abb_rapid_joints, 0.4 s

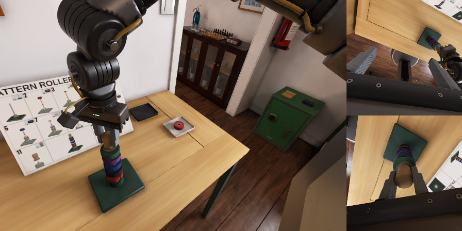R joints 110 2 -128 96 -52 16 -115, 519 -66 226, 0 0 -100, 89 47 0, 30. L joints 136 8 -128 76 -74 51 150, 571 158 513, 0 0 -100, 0 -100 0, 110. Torso joints 844. Camera 205 89 582, 45 -64 -62, -76 -64 11
T_ROB_R: MoveAbsJ [109.7,2.1,-127.9,95.5,-51.7,16.0,-115.4], vmax, fine, tool0;
T_ROB_R: g_MoveTo 30.2;
T_ROB_L: MoveAbsJ [135.9,7.7,-128.3,76.3,-73.8,51.0,150.1], vmax, fine, tool0;
T_ROB_L: g_MoveTo 110.0;
Set_torso [843.7];

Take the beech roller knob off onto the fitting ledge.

T_ROB_R: MoveAbsJ [109.2,2.5,-127.0,95.3,-52.5,16.1,-122.0], vmax, fine, tool0;
T_ROB_R: g_MoveTo 0.4;
T_ROB_L: MoveAbsJ [136.0,7.7,-128.3,76.3,-73.8,51.0,150.1], vmax, fine, tool0;
